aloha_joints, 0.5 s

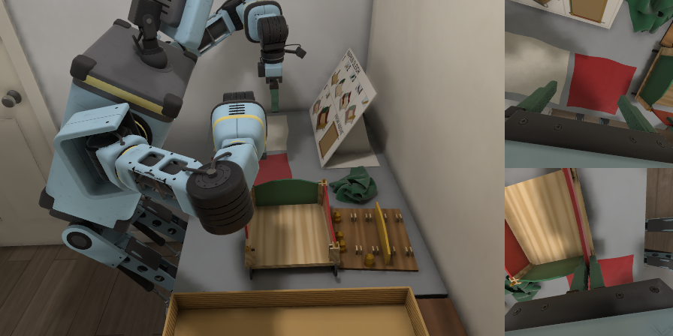R joints 129 45 -88 136 -81 92 2, 349 -161 924, 0 0 -100, -100 0 0, 5. L joints 145 35 -95 112 112 -91 76, 437 130 1010, -1 1 -100, -1 -100 -1, 110. Torso joints 354. Base. Camera 408 -961 1527, -4 81 -58, 100 0 -7
[2.535, 0.615, -1.661, 1.956, 1.956, -1.595, 1.319, 1.00, 2.245, 0.791, -1.536, 2.380, -1.406, 1.597, 0.026, 0.05, 0.354, 0.000, 0.000, 0.000]

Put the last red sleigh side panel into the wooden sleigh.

[2.535, 0.615, -1.661, 1.956, 1.956, -1.595, 1.319, 1.00, 2.217, 0.791, -1.555, 2.384, -1.447, 1.585, 0.028, 0.00, 0.354, 0.000, 0.000, 0.000]
